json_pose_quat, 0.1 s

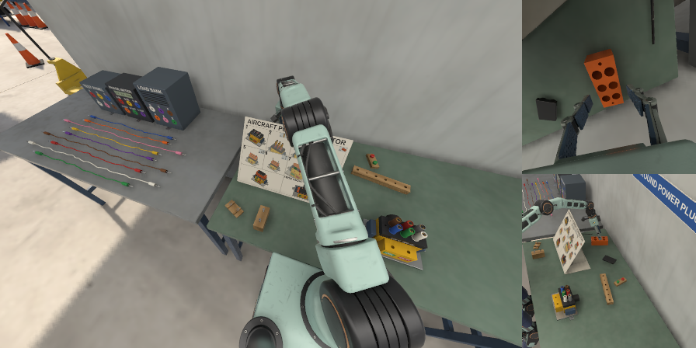R 740 267 90, 32 -9 -94, 26 97 0, 78. Base. Camera -11 159 699, 55 20 -81, 33 -94 0
{"arm": {"position": [0.740, 0.267, 0.090], "rotation": [0.168, 0.129, 0.977, -0.022], "gripper": 0.078}, "base": [0.000, 0.000, 0.000]}

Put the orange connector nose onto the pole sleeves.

{"arm": {"position": [0.740, 0.267, 0.076]}}
